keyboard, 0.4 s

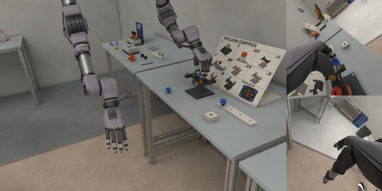R -140 597 782, 0 100 0, 23 0 -97, 96, tips 15 -12 123, 26 105 124, 5 106 125, -16 106 122, -40 102 103. L 260 491 1149, 2 100 -5, -40 6 91, 17, tips 15 -31 124, 22 -63 125, 5 -62 125, -12 -43 56, -28 -40 51. Base. Camera 640, -4 46 89, 100 8 0

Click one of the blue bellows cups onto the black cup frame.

L> d2 f4 w1 i1 x15 thumb 1 -1 -1 index 0 2 0 middle 0 1 0
